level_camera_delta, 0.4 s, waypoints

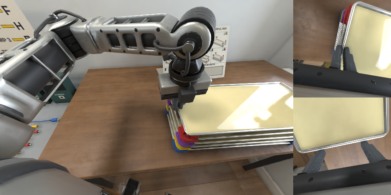R 566 259 245, -19 98 -1, -7 0 100, 86. L 99 254 213, 11 99 11, 99 -12 7, 7. Base. Camera 1281, 0 71 70, 100 0 0

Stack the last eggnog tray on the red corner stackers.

R486498503500497504504 L510497500500500495493 B500500500
